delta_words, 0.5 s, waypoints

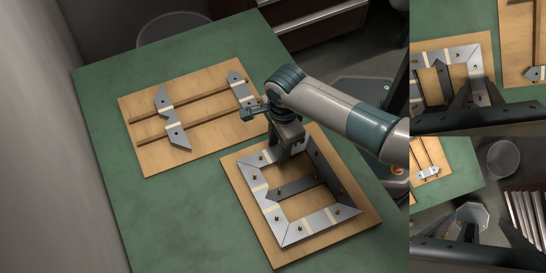R 214 705 1075, 0 100 0, 12 0 99, 128. L 114 957 555, 1 100 -1, -38 1 93, 43. Base. Camera 998, -6 84 53, 100 7 0

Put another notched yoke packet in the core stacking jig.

R tipaway 0 L right 1 up 7 tipaway 0 open 11 B500500500
